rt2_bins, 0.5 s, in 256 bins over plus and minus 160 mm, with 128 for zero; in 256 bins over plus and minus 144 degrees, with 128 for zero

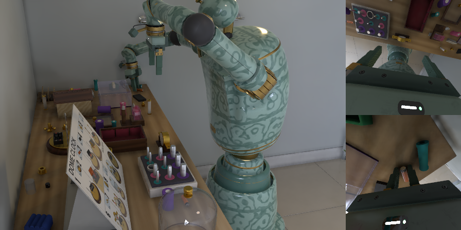R 380 -651 760, -12 11 -99, -62 -78 -1, 24. L 413 20 1092, 0 0 -100, 0 -100 0, 110. Base. Camera 689 1297 1493, -24 -88 -42, -97 26 1

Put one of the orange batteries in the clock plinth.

0 127 128 128 128 128 128 255 128 128 128 128 128 128 0 128 128 128
